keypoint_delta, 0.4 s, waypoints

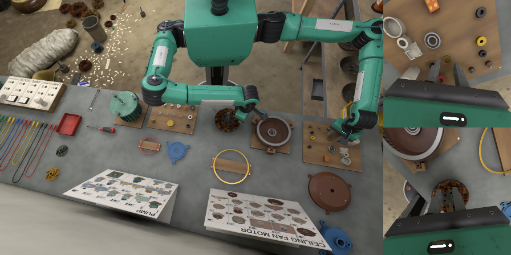R 155 881 400, 1 100 -1, -56 -1 -83, 25. L 615 985 323, 0 100 0, -68 0 74, 31. Base. Camera 1810, -11 92 38, 99 12 0

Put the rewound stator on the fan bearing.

R438498545488499506505499497 L500500500 B500500500
